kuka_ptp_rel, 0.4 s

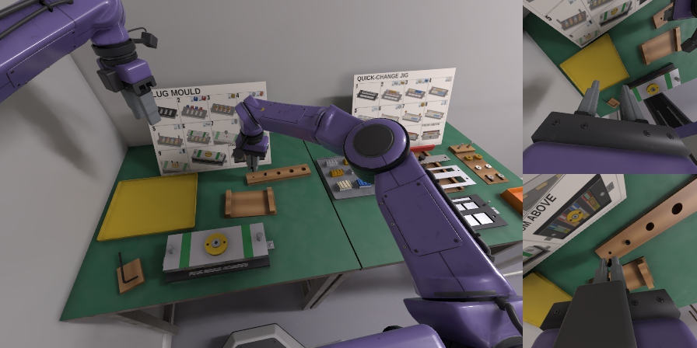R joints 105 5 54 52 98 88 -146, 630 -69 74, 0 0 -100, -39 -92 -1, 9. L joints 126 21 66 55 -13 -126 -146, 599 180 321, 0 0 -100, -65 -76 0, 38. Torso joints 682. Base. Camera 128 -13 596, 66 -11 -74, -17 -99 0

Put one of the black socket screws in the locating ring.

R: PTP_REL {A1 8.14, A2 3.03, A3 2.31, A4 19.39, A5 0.25, A6 -3.20, A7 -1.81}
R: GRIP(0.1)
L: PTP_REL {A1 -0.05, A2 0.05, A3 0.00, A4 0.07, A5 -0.10, A6 0.11, A7 -0.05}
